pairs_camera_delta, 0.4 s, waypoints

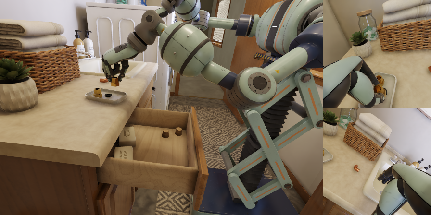R -45 -310 758, -7 90 42, -99 -10 6, 96, tips 15 -12 123, 21 106 124, 4 106 125, -13 107 122. L -162 -102 575, -20 70 68, 92 -10 38, 7, tips 15 -31 124, 15 -62 125, 7 -45 63, -10 -42 56. Camera 403, 7 -90 -42

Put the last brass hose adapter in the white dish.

R: position x=+0 y=+0 z=+0 | L: position x=+0 y=+13 z=-25 rotation rx=+0.0 ry=-0.9 rz=-0.5 grip=-7 thumb thumb_x=+1 thumb_y=-14 thumb_z=-4 index index_x=+2 index_y=+13 index_z=-4 middle middle_x=+0 middle_y=+0 middle_z=+0 ring ring_x=+0 ring_y=+1 ring_z=+0
